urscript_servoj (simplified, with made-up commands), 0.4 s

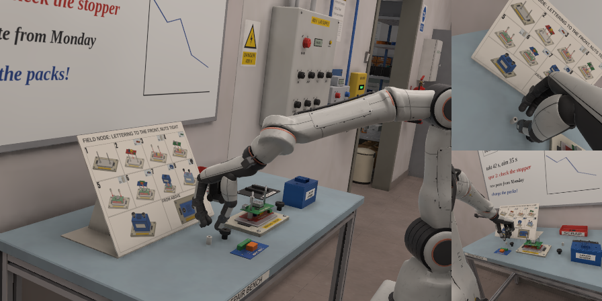R joints -36 1 110 -48 48 44, 562 283 61, 5 0 -100, 100 0 5, 17, tips 21 47 177, 34 85 178, 9 86 178, -14 57 93, -31 56 84. Torso joints 358. Base. Camera -67 1358 513, 48 -85 -21, -85 -51 10
servoj([-0.6338, 0.0095, 1.9152, -0.8303, 0.8404, 0.7742])
rq_move(223)
set_thumb([0.021, 0.047, 0.177])
set_index([0.034, 0.085, 0.178])
set_middle([0.009, 0.086, 0.178])
set_ring([-0.014, 0.057, 0.093])
set_little([-0.031, 0.056, 0.084])
set_torso([0.358])
set_base([0.000, 0.000, 0.0000])

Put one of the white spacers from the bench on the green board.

servoj([-0.6495, 0.0451, 1.9546, -0.8764, 0.7799, 0.8803])
rq_move(222)
set_index([0.033, 0.085, 0.179])
set_little([-0.030, 0.056, 0.085])
